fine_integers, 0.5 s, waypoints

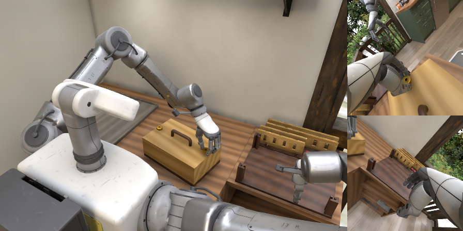R 447 -443 175, 0 0 -100, 100 9 0, 70, tips 12 8 134, 25 94 136, 6 94 135, -11 94 131. L 529 -97 128, 0 0 -100, 31 95 0, 20, tips 15 -31 134, 25 -67 136, 6 -66 136, -11 -60 131. Base. Camera -244 -403 866, 71 42 -57, 50 -87 -2
44676,-44314,17544,21147,23219,35,6969,1160,794,13388,2465,9413,13572,643,9354,13534,-1125,9421,13132,52922,-9706,12764,4951,30992,-55,1969,1528,-3052,13397,2507,-6709,13591,569,-6573,13580,-1083,-5971,13124,0,0,0

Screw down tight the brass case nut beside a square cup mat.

44565,-44166,17593,21260,23213,-43,6985,1136,740,13380,2463,9409,13575,645,9337,13531,-1129,9444,13133,52996,-9433,12764,10174,29755,56,464,1628,-4551,12995,2313,-5326,13110,579,-5910,13326,-1086,-6046,13125,6,20,2
